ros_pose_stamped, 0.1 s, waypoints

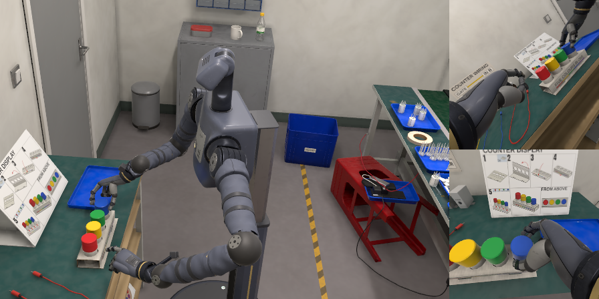R 485 -81 102, 34 48 -81, 82 -57 0, 62, tips 15 8 124, 24 86 126, 6 85 125, -10 40 62, -22 40 57. L 439 282 122, 44 -42 -79, -57 54 -61, 0, tips 33 -78 94, 29 -110 121, 5 -40 64, -10 -38 59, -22 -37 54. Base. Camera 428 1483 1342, -22 -82 -53, -97 22 7
right_pose: {position: {x: 0.4848, y: -0.0813, z: 0.1021}, orientation: {x: -0.844, y: -0.440, z: -0.273, w: 0.142}}
right_gripper: {position: 0.0621}
right_thumb: {thumb_x: 0.0149, thumb_y: 0.0083, thumb_z: 0.1245}
right_index: {index_x: 0.0242, index_y: 0.0856, index_z: 0.1256}
right_middle: {middle_x: 0.0062, middle_y: 0.0853, middle_z: 0.1253}
right_ring: {ring_x: -0.0100, ring_y: 0.0399, ring_z: 0.0624}
right_little: {little_x: -0.0217, little_y: 0.0396, little_z: 0.0568}
left_pose: {position: {x: 0.4390, y: 0.2824, z: 0.1217}, orientation: {x: -0.374, y: 0.869, z: -0.298, w: 0.126}}
left_gripper: {position: 0.0000}
left_thumb: {thumb_x: 0.0328, thumb_y: -0.0780, thumb_z: 0.0945}
left_index: {index_x: 0.0291, index_y: -0.1099, index_z: 0.1213}
left_middle: {middle_x: 0.0053, middle_y: -0.0403, middle_z: 0.0643}
left_ring: {ring_x: -0.0098, ring_y: -0.0376, ring_z: 0.0588}
left_little: {little_x: -0.0217, little_y: -0.0373, little_z: 0.0541}
base: {forward: 0.0000, left: 0.0000, turn_left: 0.000}

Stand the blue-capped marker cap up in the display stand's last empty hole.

right_pose: {position: {x: 0.4842, y: -0.0881, z: 0.1391}, orientation: {x: -0.841, y: -0.440, z: -0.279, w: 0.144}}
right_gripper: {position: 0.0823}
right_thumb: {thumb_x: 0.0149, thumb_y: -0.0046, thumb_z: 0.1245}
right_index: {index_x: 0.0232, index_y: 0.0981, index_z: 0.1256}
right_middle: {middle_x: 0.0062, middle_y: 0.0983, middle_z: 0.1253}
right_ring: {ring_x: -0.0100, ring_y: 0.0400, ring_z: 0.0652}
right_little: {little_x: -0.0209, little_y: 0.0391, little_z: 0.0590}
left_pose: {position: {x: 0.4390, y: 0.2824, z: 0.1217}, orientation: {x: -0.373, y: 0.872, z: -0.292, w: 0.124}}
left_thumb: {thumb_x: 0.0327, thumb_y: -0.0766, thumb_z: 0.0958}
left_middle: {middle_x: 0.0054, middle_y: -0.0402, middle_z: 0.0650}
left_ring: {ring_x: -0.0099, ring_y: -0.0379, ring_z: 0.0591}
left_little: {little_x: -0.0216, little_y: -0.0374, little_z: 0.0560}
